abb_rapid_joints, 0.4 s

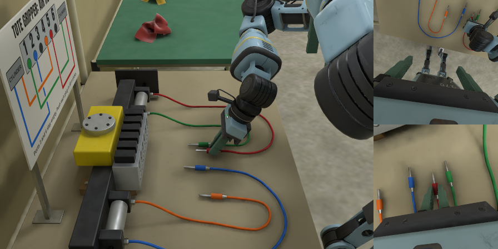R joints 107 34 -106 120 -138 77 -83, 488 -125 24, 50 -1 -87, -2 -100 0, 12. L joints 142 23 -70 116 126 -105 101, 309 66 377, 0 0 -100, 0 -100 0, 110. Torso joints 412. Camera 537 752 713, 2 -82 -57, -100 -2 -2
T_ROB_R: MoveAbsJ [107.2,34.5,-106.3,119.7,-138.3,77.3,-82.6], vmax, fine, tool0;
T_ROB_R: g_MoveTo 12.0;
T_ROB_L: MoveAbsJ [141.9,23.3,-69.8,115.6,125.6,-104.7,101.4], vmax, fine, tool0;
T_ROB_L: g_MoveTo 110.0;
Set_torso [411.6];

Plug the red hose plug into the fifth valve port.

T_ROB_R: MoveAbsJ [111.5,33.6,-102.6,108.2,-129.2,71.9,-95.0], vmax, fine, tool0;
T_ROB_R: g_MoveTo 0.0;
